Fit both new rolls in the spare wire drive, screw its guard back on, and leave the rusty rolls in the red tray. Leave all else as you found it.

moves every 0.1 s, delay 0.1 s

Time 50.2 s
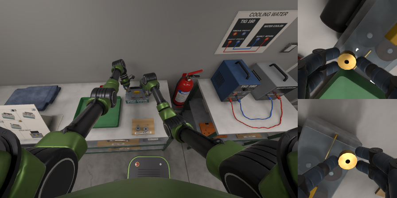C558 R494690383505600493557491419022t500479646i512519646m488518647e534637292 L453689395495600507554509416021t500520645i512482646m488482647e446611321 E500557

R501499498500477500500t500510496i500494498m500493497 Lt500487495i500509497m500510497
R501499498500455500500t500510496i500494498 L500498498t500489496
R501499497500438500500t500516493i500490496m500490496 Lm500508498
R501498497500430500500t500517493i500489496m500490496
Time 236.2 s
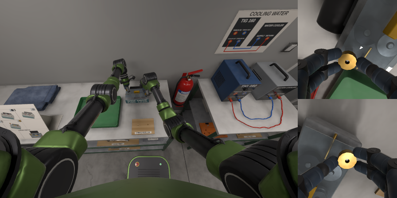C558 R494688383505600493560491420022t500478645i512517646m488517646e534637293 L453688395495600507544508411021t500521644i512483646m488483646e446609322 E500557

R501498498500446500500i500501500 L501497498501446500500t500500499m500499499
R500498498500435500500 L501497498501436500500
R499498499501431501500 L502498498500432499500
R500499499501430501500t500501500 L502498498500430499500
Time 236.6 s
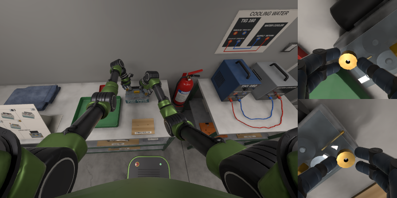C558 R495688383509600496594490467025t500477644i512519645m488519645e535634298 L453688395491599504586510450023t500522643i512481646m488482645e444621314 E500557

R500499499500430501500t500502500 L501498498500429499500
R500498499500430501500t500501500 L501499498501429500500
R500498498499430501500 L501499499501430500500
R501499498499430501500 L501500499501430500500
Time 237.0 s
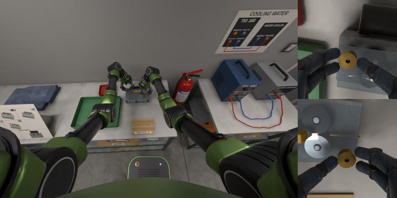C558 R495688383509600505590490543024t500478644i512519645m488519645e533625307 L453688395490599497596510527023t500522643i512481646m488482645e444631304 E500557

R501499497499430501500 L501500499501430500500
R501500497499430500500 L500500499502430500500t500499500
R501499496499442500500 L501500500502442500500
R500498496499463500500 L501500500502463500500
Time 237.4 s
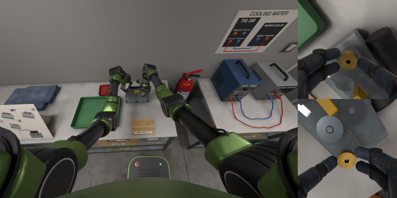C558 R495689383503600509533490594024t500477644i512519645m488519645e527611316 L453688395495599491549510587024t500523643i512481646m488482645e446637297 E500557

hold
hold
Ri500503500m500503501
Rt500499501i500504501
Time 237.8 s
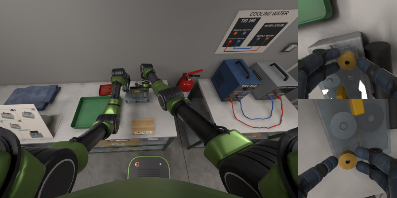C558 R494689383501600508510491599024t500478644i512519645m488519645e526607317 L453689395497600491528509596023t500522643i512481646m488482645e447637296 E500557

Rt500501501i500498501m500499501 Lt500501502i500502501m500500502
Rt500502501i500497501m500497501 Lt500500502i500503501m500501502
R502498497t500503501i500496501 Lt500499502m500502502
Rt500504500i500496500m500496500 Lt500497501m500503500
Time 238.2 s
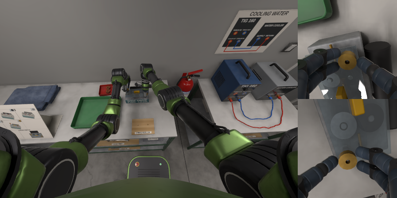C558 R494689383501600509510491599023t500479645i512519647m488519646e526607317 L453689395497600491528509596023t500522645i512483647m488482647e447637296 E500557

R502499497500503500500t500505498i500496498m500496498 L501498498500503500500t500496500
R501499498501520500500t500518492i500486494m500486495 L501499498500520500500t500494498i500505498m500505498
R501499498501540500500t500528485i500478490m500479490 L501499498500540500500t500483493i500515495m500514495
R501498498501556500500t500528485m500479490 L501499498500556500500t500475487i500521490m500520491
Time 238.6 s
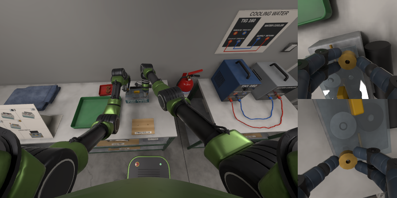C558 R494689383502600509521491597017t500481644i512515645m488516646e527612315 L453688395496600491538509592019t500520646i512484647m488485646e446637297 E500557

R502498499500563501500t500528486i500479491m500478491 L502499498500563499500t500477489i500518492m500517493
R502498499500566501500t500528485i500478490m500477490 L502498497500566499500t500480491i500516493m500514494
R502498499500567501500 L502498497500567499500
R502498499500567501500 L502498497500567499500t500479491m500515494
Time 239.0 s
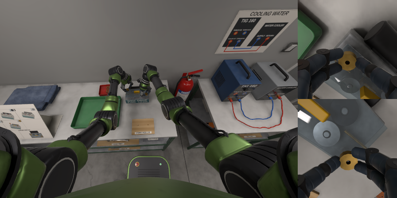C558 R494689383508600506578490562015t500482644i512514645m488516646e533624307 L453689395491600496588510547016t500520644i512486646m488486646e444632303 E500557

R502498498500567501500 L501498497500567499500i500516493
R502498498500567501500 L501498497499567499500
R502498498500563501500t500527486i500480491 L501498499499563499500t500479491i500519492m500513495
R501498497500546501500 L501497499499546499500m500511496
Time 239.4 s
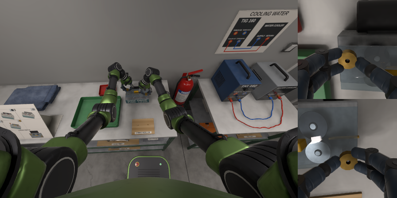C558 R494689384510600499599490493015t500482644i512514645m488516646e535632299 L453689394490600502596510475015t500519644i512484646m488489645e444624312 E500557

R501498497501527501500 L502497500
Rm500479490 L503497501500511499500i500522491m500505497
Rt500526487m500481491 Lt500482492i500522491m500503498
hold
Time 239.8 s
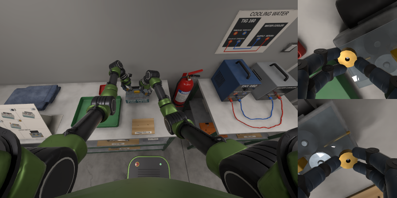C558 R495689383508600497593491463015t500482644i512515646m488515645e536635297 L453689394493600504585508448013t500518644i512482647m488492644e444620315 E500557

Rt500525488m500481492 Lt500484493i500522491m500503499
R502498499500511500500 Lt500483493
R502499499500527500500 Lm500504498
R502499499500534500500
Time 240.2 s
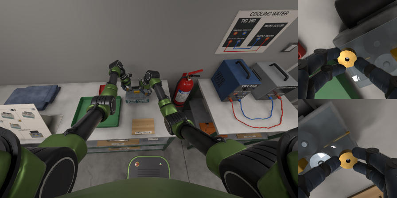C558 R495689383508600497591491459016t500482644i512515646m488515645e536635296 L453689394493600504585508447014t500518644i512482647m488491645e444620315 E500557

R502499499500526501500t500524489i500480491m500482492
R502499497500514501500
R501499497t500523489i500484492m500480491
Rt500523490i500485493 Li500523490
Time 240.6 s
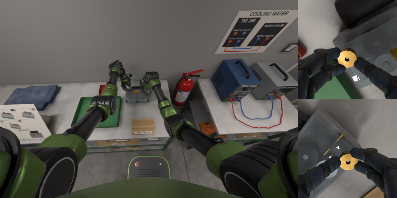C558 R495689384506600495577492437015t500482644i512513645m488516646e535636294 L453689394493600504585508447014t500518644i512482647m488491644e444620315 E500557

Rt500522490
R500499497500503500500i500486493
R500499497500513500500
R501499497500523500500
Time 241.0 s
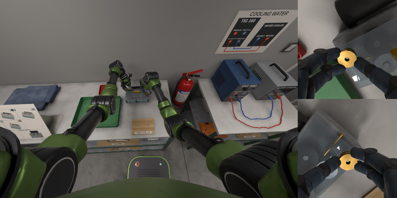C558 R495689384506600495576492435015t500482644i512513645m488516646e535637294 L453689394493600504585508447014t500518644i512482647m488491644e444620315 E500557

R500499497500522500500
hold
Lt500482493i500524490m500504499
Rt500523490i500489495m500477490
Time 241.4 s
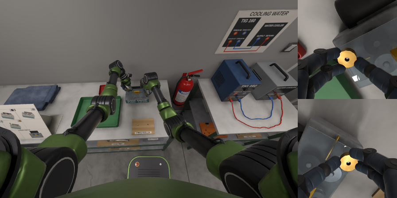C558 R495689384505600494561492421015t500482644i512511645m488518646e535637293 L452689394493600504585508447014t500518644i512482647m488491644e444620315 E500557

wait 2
Rt500512496i500495498m500488496 Lt500491497i500513495m500502499
Rt500499500i500501500m500499500 Lt500500499i500501500m500500499
Rt500498500i500502500m500501500 Lt500501500i500499500m500498500
Rt500498500i500503500m500502500 Lt500503500i500498500m500497500
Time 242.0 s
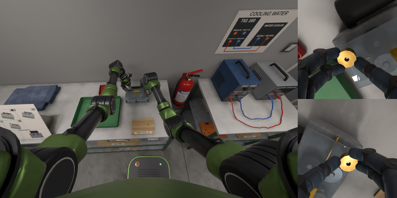C558 R495689384505600494560492421017t500481644i512511645m488519647e535637293 L452689394493600504585508447017t500519644i512480647m488490645e443620315 E500557

Rt500497500i500504500m500503500 L503498501501501500500t500503500i500497500m500497500
Rt500492500i500512500m500508500 Lt500509500i500492499m500488500
Rt500481501i500523500m500516500 Lt500517501i500485499m500476500
Rt500480501i500530500m500518500 Lt500520501i500482499m500468499
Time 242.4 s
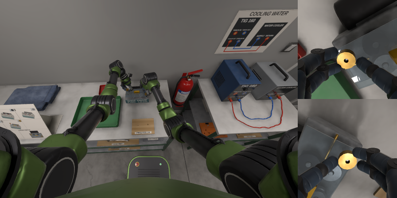C558 R494689384505600494560492421031t500474644i512520645m488524647e535637293 L453689395493600505584508447031t500525644i512475647m488480646e444619315 E500557

Rt500487501i500518501m500514500 Lt500513501m500480500
Rt500495500i500507500 Li500493500m500493501
L500498498m500501501
R501499498i500499500 Lt500501500
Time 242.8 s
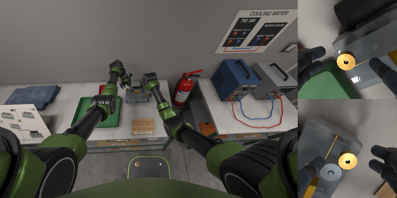C558 R494689383505600494560492421066t500458645i512542646m488541647e534637292 L453689395493600505584509446065t500541645i512460646m488458646e444619315 E500557

hold
hold
R501495499 L501495498
R501489499 L501487498
R501480499 L501481498502500500500
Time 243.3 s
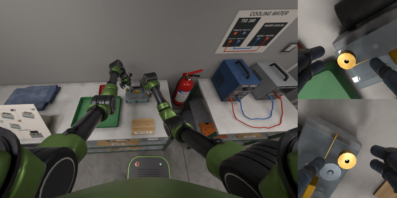C558 R495688383505600494560492421066t500458645i512541646m488541647e534637292 L453687395493600505584509447066t500542645i512459647m488459646e444620315 E500557

R502471498 L500478498507500500500
R506462495503500501500 L500479497512500500500
R513455492508499503500 L499480495517500499500
R520455488514498505500 L497477494521498498500
